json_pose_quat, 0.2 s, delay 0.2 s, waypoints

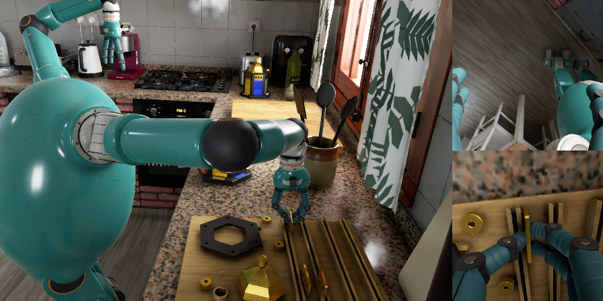R 412 -440 44, 6 -6 -100, 77 -63 8, 0, tips 0 -7 145, 12 8 146, -12 8 146. L 261 354 327, 0 0 -100, 0 -100 0, 126, tips 0 75 145, 12 -74 147, -12 -74 147. Base. Camera -215 -996 580, 54 74 -40, 81 -58 3
{"right": {"position": [0.412, -0.440, 0.044], "rotation": [0.039, 0.902, 0.430, 0.016], "gripper": 0.000, "thumb": [0.000, -0.007, 0.145], "index": [0.012, 0.008, 0.146], "middle": [-0.012, 0.008, 0.146]}, "left": {"position": [0.261, 0.354, 0.327], "rotation": [0.001, 1.000, 0.001, 0.000], "gripper": 0.126, "thumb": [0.000, 0.075, 0.145], "index": [0.012, -0.074, 0.147], "middle": [-0.012, -0.074, 0.147]}, "base": [0.000, 0.000, 0.000]}

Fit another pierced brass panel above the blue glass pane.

{"right": {"position": [0.413, -0.438, 0.058], "rotation": [0.035, 0.904, 0.425, 0.018], "thumb": [0.000, 0.012, 0.134], "index": [0.012, -0.008, 0.139], "middle": [-0.012, -0.008, 0.139]}, "left": {"position": [0.261, 0.354, 0.326], "rotation": [0.001, 1.000, 0.001, 0.002]}, "base": [0.000, 0.000, 0.001]}
